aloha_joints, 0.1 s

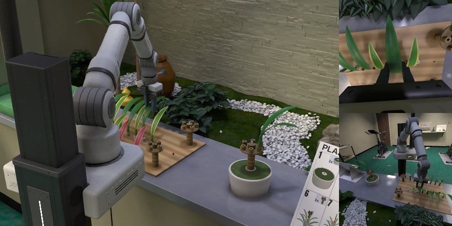R joints -15 56 81 0 43 28, 672 169 154, 0 0 -100, -21 -98 0, 28. Torso joints 484. Base. Camera -988 -831 999, 80 44 -41, 47 -88 -2
[-0.270, 0.982, 1.409, -0.005, 0.747, 0.483, 0.26, 0.484, 0.000, 0.000, 0.000]

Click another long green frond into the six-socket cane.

[-0.242, 0.869, 1.479, -0.005, 0.791, 0.583, 0.00, 0.484, 0.000, 0.000, 0.000]
